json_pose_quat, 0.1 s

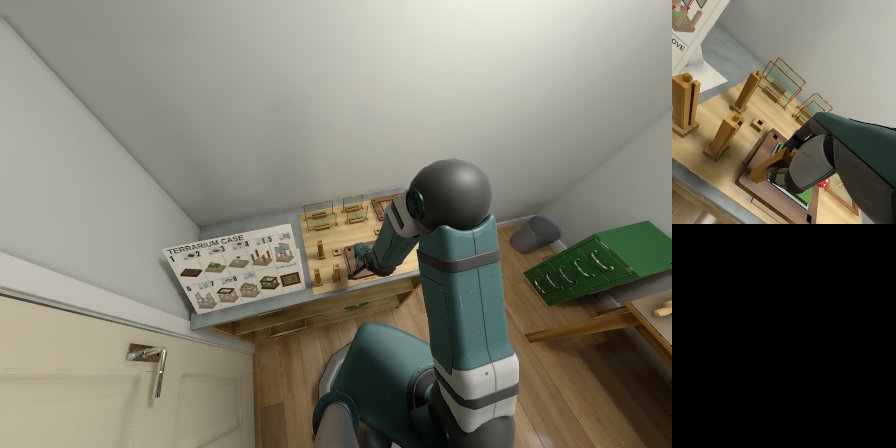R 353 299 969, -6 -1 -100, 76 65 -5, 7, tips 16 31 124, 16 61 124, 6 45 62. Base. Head 28 56. Camera 3 207 1756, 49 27 -83, 48 -88 0
{"arm": {"position": [0.353, 0.299, 0.969], "rotation": [0.026, -0.418, -0.908, 0.018], "gripper": 0.007, "thumb": [0.016, 0.031, 0.124], "index": [0.016, 0.061, 0.124], "middle": [0.006, 0.045, 0.062]}, "base": [0.000, 0.000, 0.000], "head": [0.496, 0.977]}

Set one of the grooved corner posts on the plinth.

{"arm": {"position": [0.353, 0.298, 0.962], "gripper": 0.000, "thumb": [0.016, 0.043, 0.120], "index": [0.017, 0.052, 0.122], "middle": [0.006, 0.044, 0.063]}, "head": [0.494, 0.977]}
